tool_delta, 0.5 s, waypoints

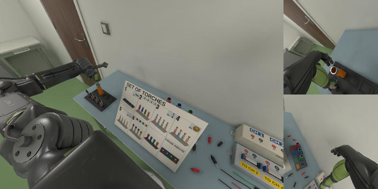R 391 89 208, 0 100 -1, 14 1 99, 96, tips 15 -12 123, 21 106 124, 4 106 125, -13 107 122, -28 104 102. L -317 483 569, 0 100 0, 36 0 -93, 42, tips 14 -18 124, 24 -75 125, 6 -76 125, -10 -40 66, -21 -39 59. Base. Head 38 47. Camera 621, 0 73 68, 100 0 0

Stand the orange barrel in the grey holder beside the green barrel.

R500500500500500500500 L492495506501499494499t500500500i500500500m500500500r500500500l499500500 B500500500
